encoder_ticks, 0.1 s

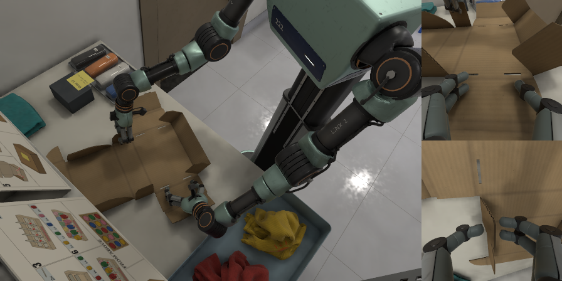R joints 21 0 56 9 -64 -94, 566 -211 56, 23 13 -96, -4 99 12, 23, tips 0 -21 130, 12 19 130, -12 19 130. L joints 19 1 32 64 -67 -39, 439 52 21, 5 -82 -57, -100 0 -9, 80, tips 0 49 145, 12 -48 146, -12 -48 147. Torso joints 921. Base. Camera 651 416 1080, -33 -40 -86, -88 45 12
2288,2052,2684,2145,1321,974,23,0,-21,130,12,19,130,-12,19,130,2263,2054,2413,2771,1288,1608,80,0,49,145,12,-48,146,-12,-48,147,921,0,0,2048

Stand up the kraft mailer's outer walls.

2295,2052,2674,2146,1323,974,14,0,-16,129,12,14,130,-12,15,130,2277,2052,2369,2771,1313,1577,65,0,40,146,12,-48,147,-12,-40,147,919,0,0,2048
